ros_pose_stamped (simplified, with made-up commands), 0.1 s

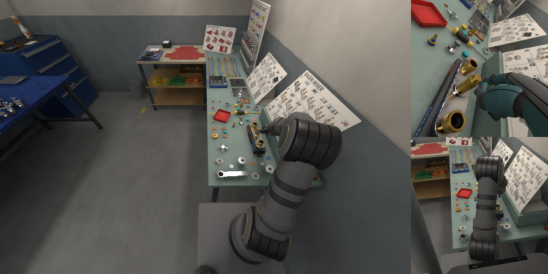R 515 -172 925, 0 -1 -100, 96 -30 0, 0, tips 28 68 79, 24 94 101, 4 34 55. Base. Head 0 50. Camera 17 158 1517, 64 0 -77, 0 -100 0
pose: {position: {x: 0.5152, y: -0.1716, z: 0.9248}, orientation: {x: 0.805, y: 0.593, z: -0.003, w: 0.002}}
gripper: {position: 0.0000}
thumb: {thumb_x: 0.0280, thumb_y: 0.0679, thumb_z: 0.0786}
index: {index_x: 0.0241, index_y: 0.0938, index_z: 0.1015}
middle: {middle_x: 0.0042, middle_y: 0.0339, middle_z: 0.0553}
base: {forward: 0.0000, left: 0.0000, turn_left: 0.000}
head: {pan: -0.001, tilt: 0.873}

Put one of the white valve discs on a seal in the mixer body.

pose: {position: {x: 0.5129, y: -0.1713, z: 0.9251}, orientation: {x: 0.805, y: 0.593, z: -0.006, w: -0.002}}
thumb: {thumb_x: 0.0279, thumb_y: 0.0652, thumb_z: 0.0794}
index: {index_x: 0.0242, index_y: 0.0924, index_z: 0.1023}
middle: {middle_x: 0.0041, middle_y: 0.0338, middle_z: 0.0539}
base: {forward: 0.0001, left: 0.0000, turn_left: 0.000}
